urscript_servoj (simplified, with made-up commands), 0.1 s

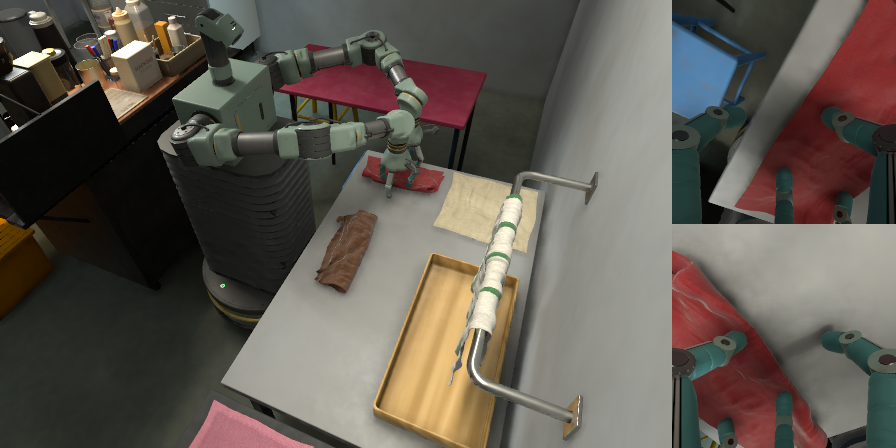R joints 101 -8 -112 58 -96 92 4, 557 86 800, 0 0 -100, -87 -50 0, 79, tips 0 -48 146, 41 24 147, -41 24 147. L joints 102 36 -109 88 -109 94 -8, 554 221 801, 0 0 -100, 87 -50 0, 80, tips 0 48 146, 41 -24 147, -42 -24 147. Torso joints 210. Base. Camera 860 -952 1769, -31 61 -73, 91 41 -4
right: servoj([1.7596, -0.1340, -1.9479, 1.0085, -1.6680, 1.5984, 0.0642])
right: rq_move(113)
right: set_thumb([0.000, -0.048, 0.146])
right: set_index([0.041, 0.024, 0.147])
right: set_middle([-0.041, 0.024, 0.147])
left: servoj([1.7748, 0.6281, -1.8951, 1.5350, -1.8948, 1.6425, -0.1481])
left: rq_move(112)
left: set_thumb([0.000, 0.048, 0.146])
left: set_index([0.041, -0.024, 0.147])
left: set_middle([-0.042, -0.024, 0.147])
set_torso([0.210])
set_base([0.000, 0.000, 0.0000])

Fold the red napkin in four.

right: servoj([1.7529, -0.1331, -1.9497, 1.0107, -1.6709, 1.5921, 0.0688])
right: rq_move(112)
right: set_middle([-0.042, 0.024, 0.147])
left: servoj([1.7669, 0.6288, -1.8957, 1.5355, -1.8979, 1.6353, -0.1441])
left: set_thumb([0.000, 0.047, 0.146])
